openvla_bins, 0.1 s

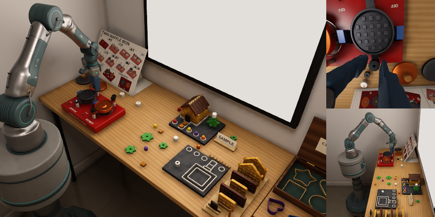R -397 -132 1800, 0 78 62, -47 -55 69, 33. Base. Camera 1139, 0 -77 -63

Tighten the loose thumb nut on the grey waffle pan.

126 129 127 128 99 103 32 128 128 128
